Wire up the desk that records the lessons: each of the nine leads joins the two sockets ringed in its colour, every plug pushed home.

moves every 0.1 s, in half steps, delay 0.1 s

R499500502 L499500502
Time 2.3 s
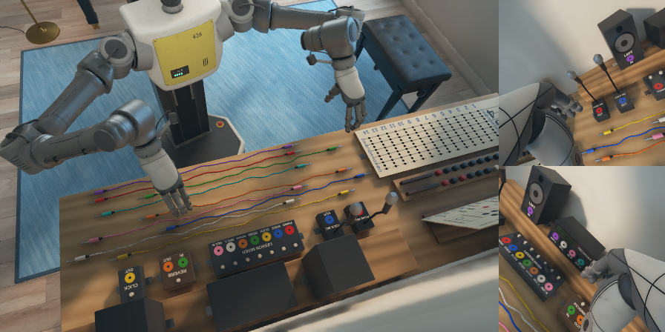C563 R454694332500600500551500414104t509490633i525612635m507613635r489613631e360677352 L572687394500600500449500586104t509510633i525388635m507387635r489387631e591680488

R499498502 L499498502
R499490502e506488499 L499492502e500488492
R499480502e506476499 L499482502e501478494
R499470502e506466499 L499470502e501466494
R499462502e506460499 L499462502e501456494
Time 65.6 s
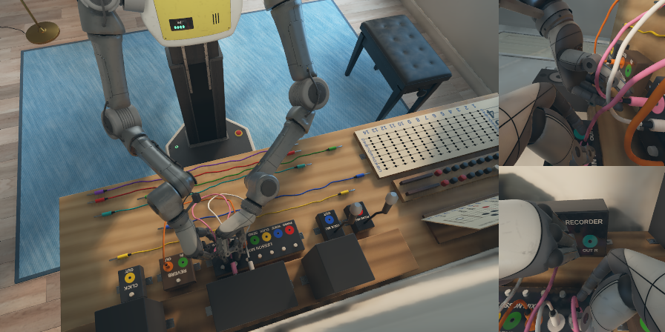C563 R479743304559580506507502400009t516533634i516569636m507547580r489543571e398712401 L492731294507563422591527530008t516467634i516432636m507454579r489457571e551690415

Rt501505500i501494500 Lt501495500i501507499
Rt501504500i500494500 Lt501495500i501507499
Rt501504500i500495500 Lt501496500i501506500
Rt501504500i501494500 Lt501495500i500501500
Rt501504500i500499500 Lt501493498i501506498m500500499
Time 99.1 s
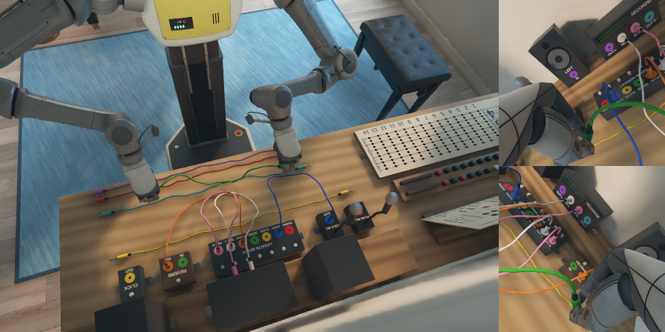C563 R431717338488599502550508414001t516538634i517562636m507549567r489547560e344628371 L530718364504600496460505592001t517461635i517437636m507452568r489453560e580693449

R532494430517492469500 L436484441484498537500t501483495i503516494
R536500411515492470500 L450494422484498535500t501482494i503518493
R537502407514494472500 L464502404483498533500t502480493i504520493e464506461
R535506405514494472500e563470456 L478506394485496530500t502477492i504521492e470500460
R535508407514494474500e593446442 L491506395484496529500t502478492e470498462
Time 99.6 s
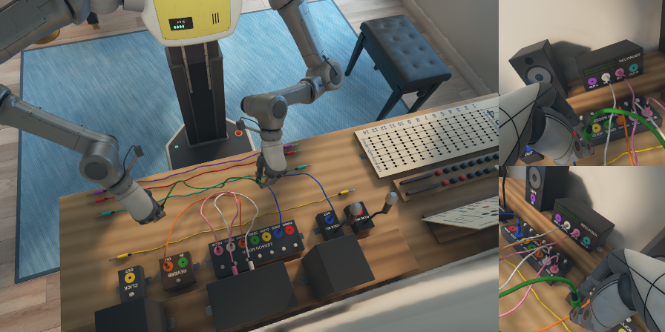C563 R440714321515597517558506419001t517538634i520562636m507549567r489547560e346625369 L512714345473595483457504590001t516461635i518437636m507452568r489453560e569698441

R527510425509496479500 L503512421487498524500t502478492
R523518451505498486500 L512516450490498517500t502478492
R511516460502500489500 L515520468493498512500t503478492
R504510458502500491500t505518493 L515522470492498510500t503478492
R506516464504498493500t505518493 L513524468493498512500t503478492
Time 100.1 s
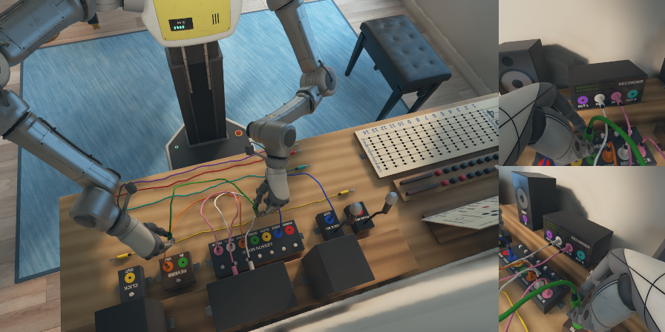C563 R447717303531591526562502421001t517538634i520562636m507549567r489547560e374610355 L512717325456586475454503589000t517461635i520437636m507452568r489453560e564699436

R509542463507496488500t505518494e557556480 L514544464492498516500
R511570460508496482500t506518494i501480492e537612483 L515572461491498521500e490508502
R506578474509496486500t506517494e517618492 L512578472492498516500e477518508
R502562491504498493500t506519494e500586500 L508562490e475518508
R499534504t506519494 L503536503e484512504
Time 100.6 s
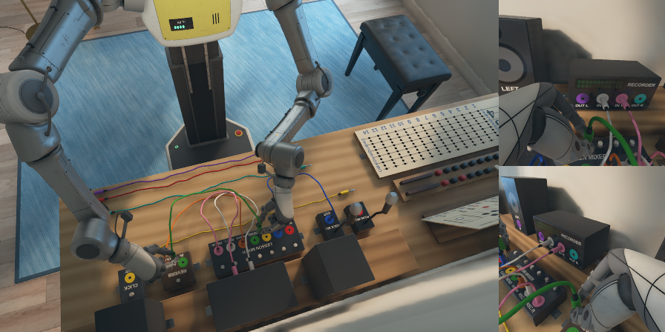C563 R449729293540585534565500424001t516538634i519562636m507549567r489547560e388626351 L514729315445578469453502588000t517461635i520437636m507452568r489453560e560702437

R499512506t506518494i502481492 L500514508e495502497
Rt506512496i501486495 Lt504482494i500518493
Rt505508498i501490497 Lt504487496i499512495
Rt504509498 Lt504488497i500511496
Rt505509498 Lt504488497
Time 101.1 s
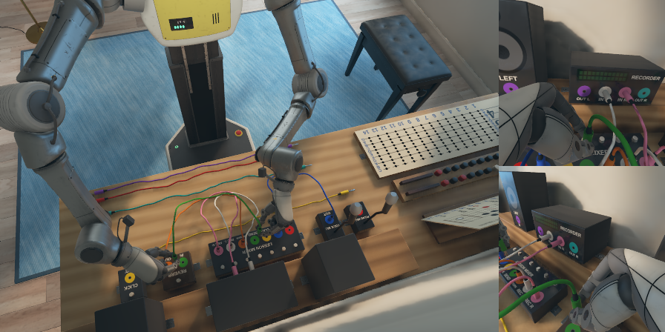C563 R449733293541585534565499424002t516537634i517562636m507549567r489547560e387631351 L515734316445577468453502588001t517461635i518437636m507452568r489453560e558704439

Rt505510497 L500500502t504488497i501511497
Rt505510497m500500501 L502500501t504488496
Rt505510497 Lt504488496
R501500504t505509498 Lt504489496i502512496
Rt505509498 Lt504489497
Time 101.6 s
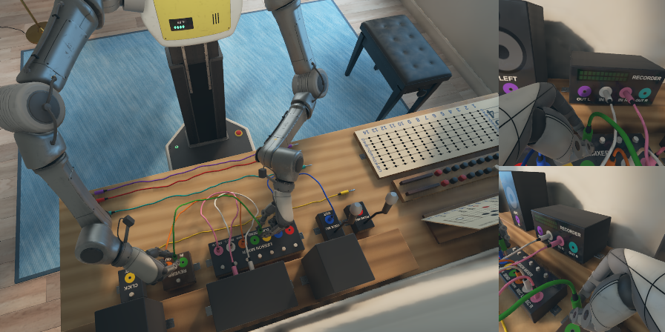C563 R449733293541585534565499424002t516537634i517563636m507549568r489547560e387631351 L515734315445577468453502588001t517461635i517436636m507452568r489453560e558704439

Rt505509497 Lt504489497
R501500504t505510497 Lt504488497
R503506505t505510497 L499506502t504488497
R508520508502500500500t505509498e504524501 L494522501t504488497
R511536510504500499500t505509498e505544503 L490536500t504488497
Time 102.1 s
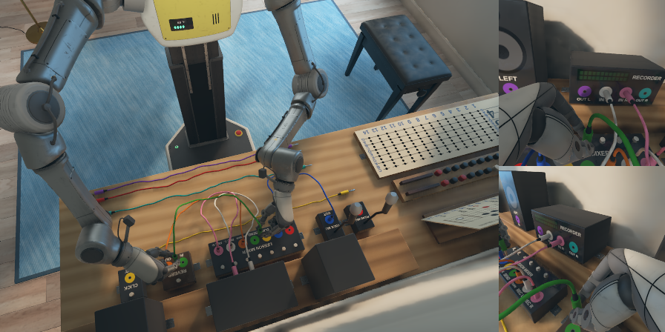C563 R449734293541585534565499424002t516537634i517562636m507549568r489547560e387632351 L515734315445577468453502588001t516462635i517437636m507452568r489453560e558704439

R513548511506502499500t505509498e509556504 L487546499500498498500t504488496
R513548511506502499500t505510497e512552507 L487546497t504488496
R508538508t505510497e512544505 L492538500500500498500t504488496
R503526505t505510497e507532504 L499526502t504488497
R501520504t505509498e503526505 L501520504t504488497
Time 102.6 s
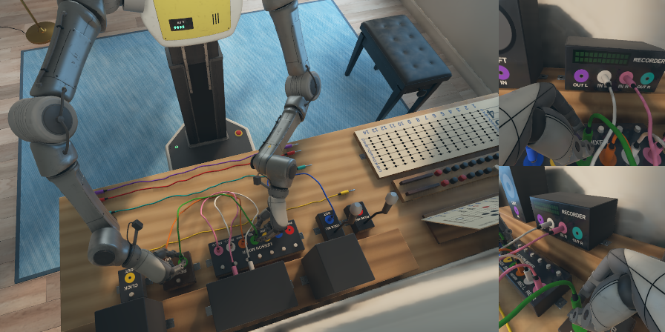C563 R452744295542583537564502423002t516537634i517562636m507549568r489547560e388644353 L512745314446578468452503588001t516462635i517437636m507452568r489453560e552707439

R501514504t505509498e504522501 L501516504t504488497
R499510502t505509497 L500510502t504488497
Rt505510497 Lt502487496
Rt505510497 Lt502485495i502513495
Rt501509497i502489496 Lt502483495i503515495
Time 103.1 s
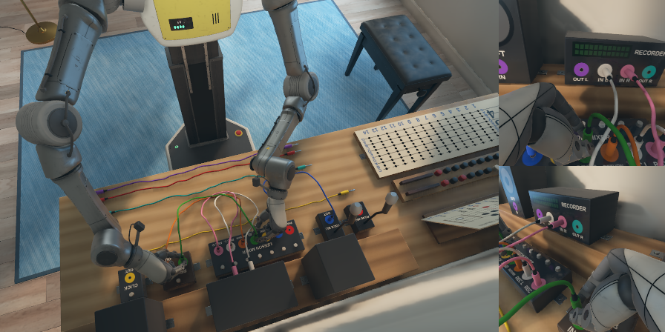C563 R452747295542583537564502423002t516537634i517562636m507549568r489547560e388649354 L512748315446578468452503588001t516462635i517437636m507452568r489453560e551708439

Lt502482494i503517494
R500504500503500495500 L500506502t502480493i503518493
R495512495513500485500 L500512502t503479493i503520493
R493518496516500482500e528584522 L500518502500500502500t502479492i503520492
R496518499512500489500t501512497i502488496r500499500e518572522 L500522500t502479492
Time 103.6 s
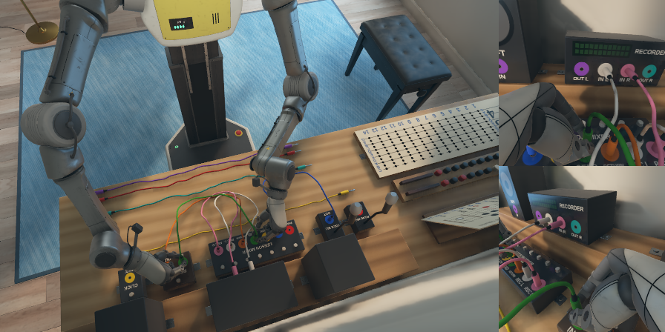C563 R451748295546579540564502423003t516536634i517561636m507549568r489547560e390653355 L512748315447578468452503588000t517461635i518437636m507452568r489453560e550708439

R499518502t501514497i502487496 L500522500t502479492
R501520504t501515496i502485495 L502522501t502479493
Rt502517495i503484494 Lt502479493
R503514503500498500500t502518494i503482493e501516506 L502518500t502479493
Rt502517494i502483493e497512505 L502514500t502481493i503519493
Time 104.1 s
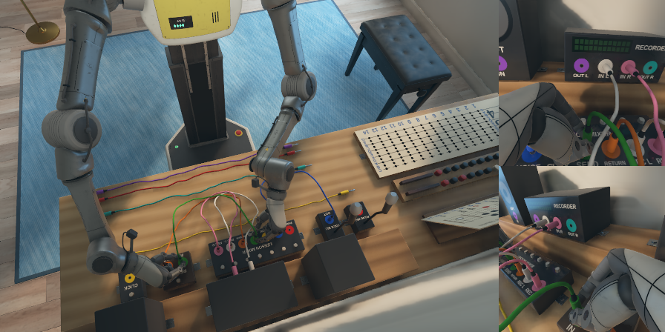C563 R451750294550575544564502423002t516537635i518561636m507549568r489546560e392664358 L512750315447579468452504588000t517461635i517437636m507452568r489453560e549708438

Rt501510497i500491496m500499504r500499504 Lt501489496i502511496m500501503r500502504
Rt500501499i499502499m500498508r500499506 Lt499500499i500500499m500501507r500501505
Rt499496500i499507500m500499507r500496508 Lt499506499i499495499m500501511r500503508
Ri499507500r500498507 Lt499506499r500502508
R502504501t499497500i499506500m500500502r500499505 L500512502t499505499i499496500m500500505r500501508
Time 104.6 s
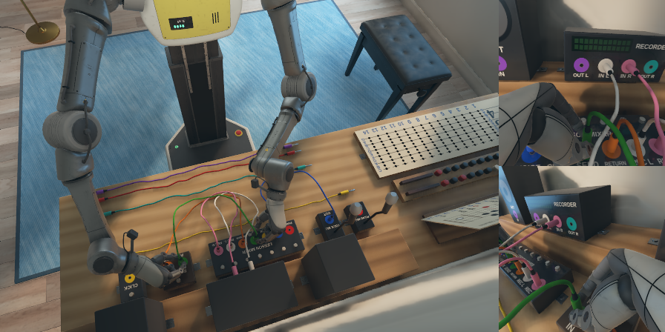C563 R451751294549575544564502424004t516535634i517564635m507547575r489544566e392665359 L512750315448579468452504588003t516463635i517435635m507453575r490455566e549708438

Ri500502500m500500502 Lt500502500r499500506
Rm500500502 Li500500501
R501496504i500499500m499500502 L500504502i500501500
R501480504m499500502 L500488500t500499500i500501500
R500466502m500500502e470460489 L500472500r500500499
